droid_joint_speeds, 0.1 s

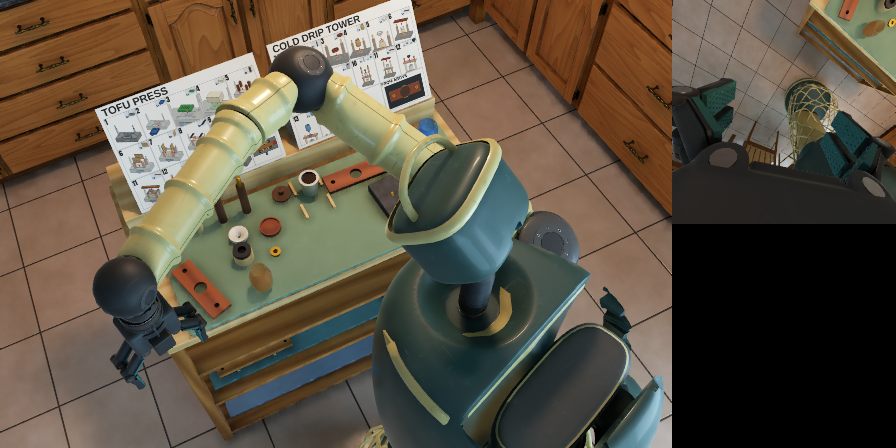R joints 117 -10 100 96 117 91 -66, 387 370 530, 0 1 -100, -8 -100 0, 112. Torso joints 725. Base. Camera -193 465 1627, 42 -36 -83, -71 -70 -6

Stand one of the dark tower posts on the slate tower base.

[-0.15, 0.39, -0.15, 0.23, -0.15, -0.07, -0.04, 0.00, 0.000, 0.000, 0.000, 0.00]
